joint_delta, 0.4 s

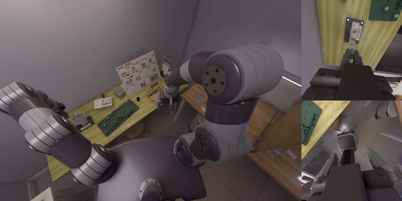R joints -9 -3 19 127 0 36 9, 317 -149 1115, 0 0 -100, 0 -100 0, 94. L joints 44 51 11 77 0 42 -104, 408 530 980, -1 0 -100, -86 -50 0, 15. Torso joints 812. Base. Camera 11 -8 1675, 54 -8 -84, -14 -99 0

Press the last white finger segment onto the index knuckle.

R500500500499500500500500 L500517507493506482495485 B500500500
